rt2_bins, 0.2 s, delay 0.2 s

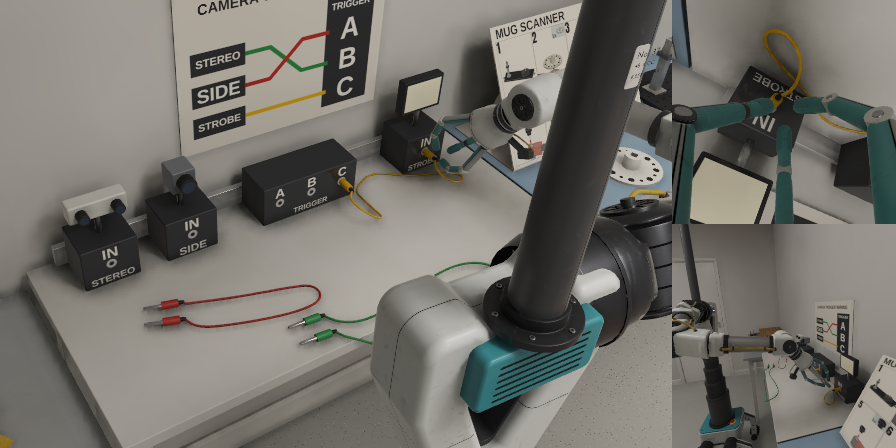R 677 -468 83, 64 7 -76, -10 100 0, 22, tips 0 -18 199, 15 9 199, -15 9 200. Camera -354 414 995, 65 -41 -64, -48 -88 7

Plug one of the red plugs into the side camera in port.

0 126 137 128 125 130 131 213 128 124 128 131 131 128 125 130 128
